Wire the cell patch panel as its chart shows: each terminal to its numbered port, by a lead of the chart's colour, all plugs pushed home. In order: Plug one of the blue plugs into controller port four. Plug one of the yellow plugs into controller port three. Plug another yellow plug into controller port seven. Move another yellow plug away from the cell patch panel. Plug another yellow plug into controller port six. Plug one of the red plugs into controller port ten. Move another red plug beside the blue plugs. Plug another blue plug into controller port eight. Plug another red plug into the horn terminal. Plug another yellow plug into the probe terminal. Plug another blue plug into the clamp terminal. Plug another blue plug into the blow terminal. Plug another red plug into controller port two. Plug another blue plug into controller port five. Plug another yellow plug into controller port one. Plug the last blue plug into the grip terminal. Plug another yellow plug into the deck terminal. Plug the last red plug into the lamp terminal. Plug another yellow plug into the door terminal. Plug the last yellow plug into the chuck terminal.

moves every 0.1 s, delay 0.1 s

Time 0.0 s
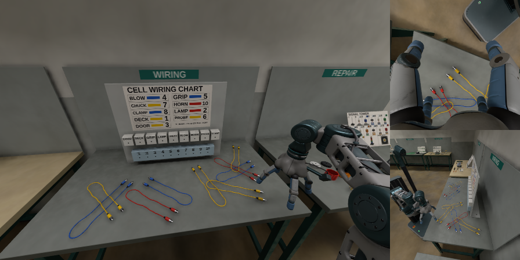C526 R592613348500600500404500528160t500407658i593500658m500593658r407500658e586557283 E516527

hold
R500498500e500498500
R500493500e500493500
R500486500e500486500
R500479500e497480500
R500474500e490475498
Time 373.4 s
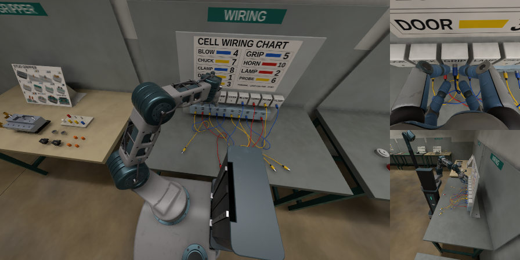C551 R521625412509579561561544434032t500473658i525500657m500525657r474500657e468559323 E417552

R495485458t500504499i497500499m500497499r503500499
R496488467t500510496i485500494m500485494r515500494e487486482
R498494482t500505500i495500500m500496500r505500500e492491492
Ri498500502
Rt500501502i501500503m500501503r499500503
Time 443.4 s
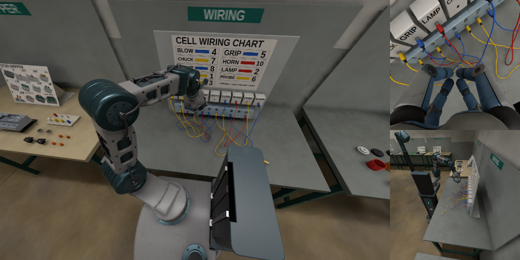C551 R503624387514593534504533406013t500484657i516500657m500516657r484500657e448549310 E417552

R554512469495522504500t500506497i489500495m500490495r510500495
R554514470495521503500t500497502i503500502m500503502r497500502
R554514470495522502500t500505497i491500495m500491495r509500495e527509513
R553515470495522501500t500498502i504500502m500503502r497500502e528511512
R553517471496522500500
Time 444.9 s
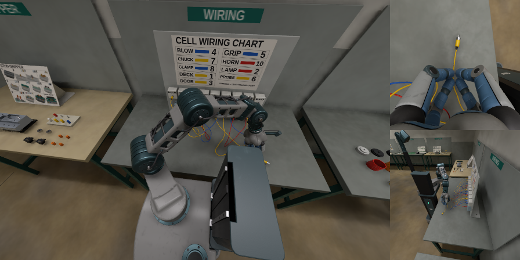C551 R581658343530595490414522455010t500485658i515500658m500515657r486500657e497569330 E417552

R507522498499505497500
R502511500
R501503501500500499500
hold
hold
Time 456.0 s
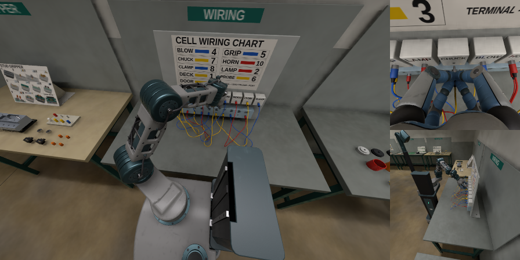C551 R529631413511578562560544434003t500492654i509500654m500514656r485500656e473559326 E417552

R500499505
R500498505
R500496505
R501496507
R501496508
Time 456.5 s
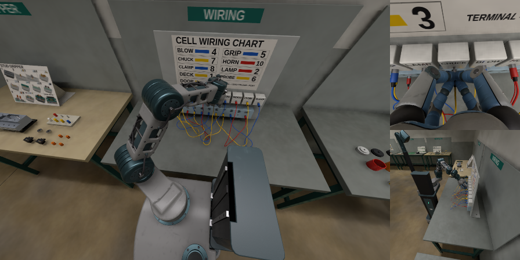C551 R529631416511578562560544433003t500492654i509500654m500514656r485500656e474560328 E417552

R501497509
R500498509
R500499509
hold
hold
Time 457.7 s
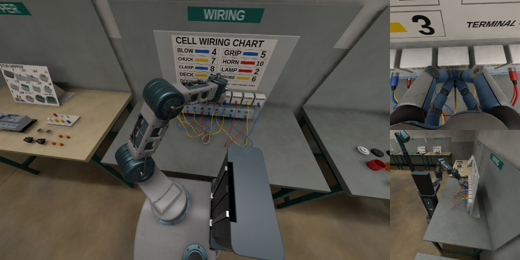C551 R529630417511578561560544433005t500490654i510500654m500514656r485500656e474560329 E417552

Rm500507501r494500501
R500499499t500494501i507500501m500509501r492500501
R499494495t500495501m500505501r493500501
R498488490t500494500i504500500
R497485485t500497500r499500500
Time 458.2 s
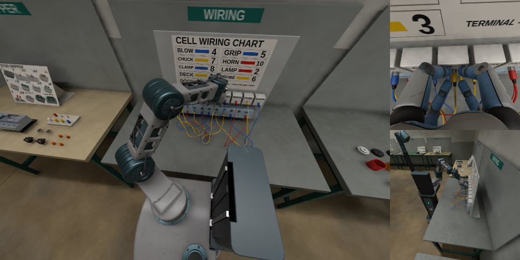C551 R529629416511578561560544433027t500478657i522500657m500524657r476500658e474559329 E417552

R497485481t500497500i504500500m500503500r498500500
R496479473498499500500
R495473464497499501500t500496500i505500500m500504500r496500500
R494469459496498501500m500503500
R495470460496498501500t500496500i505500500m500505500r496500500
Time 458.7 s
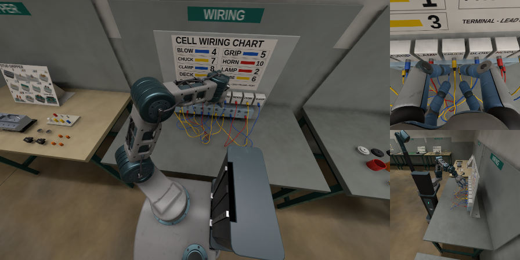C551 R527619404510579560560543433036t500472658i527500657m500527658r472500658e468554321 E417552

R496473465495498501500t500497500
R496478470494498501500t500495500i505500500m500505500r495500500
R498483478495498501500
R498489485496498501500t500498500
R500495493498499501500
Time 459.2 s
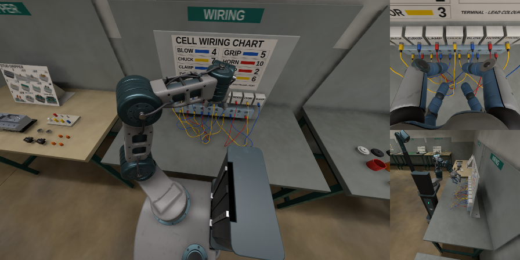C551 R525606387508584554562538431048t500466657i534500657m500534658r466500658e463549314 E417552

R500498498
R500500500
hold
hold
hold
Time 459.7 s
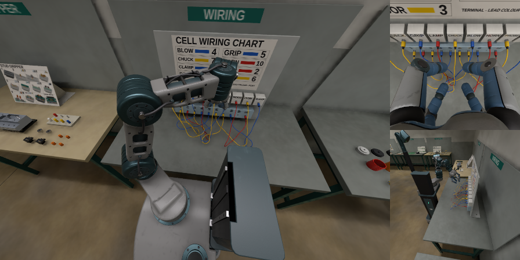C551 R524605385507585553562538431050t500465657i535500657m500534658r465500658e464549314 E417552

hold
hold
hold
hold
hold
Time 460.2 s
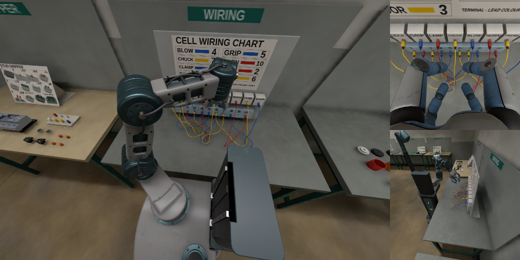C551 R524605385507585553562538431050t500465657i535500657m500534658r465500658e464549314 E417552

done
